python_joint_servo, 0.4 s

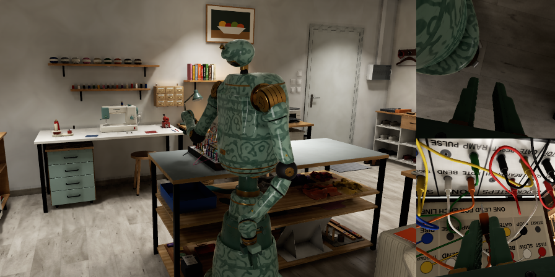R joints 23 21 91 93 -24 -106 86, -28 -705 959, -64 -24 -73, 37 -93 -1, 11. L joints -13 11 -16 60 27 -61 27, 105 259 554, -19 0 -98, -1 100 0, 20. Torso joints 416. Base. Camera 807 1411 1404, -37 -91 -20, -93 38 1
right.servo_j([0.408, 0.361, 1.588, 1.616, -0.419, -1.850, 1.507])
right.gripper.move(0.011)
left.servo_j([-0.233, 0.185, -0.274, 1.054, 0.474, -1.061, 0.471])
left.gripper.move(0.020)
torso.move(0.416)
base.move(0.000, 0.000, 0.000)

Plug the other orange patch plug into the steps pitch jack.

right.servo_j([0.279, 0.474, 1.595, 1.153, -0.605, -1.648, 1.832])
right.gripper.move(0.000)
left.servo_j([-0.232, 0.185, -0.274, 1.053, 0.474, -1.061, 0.470])
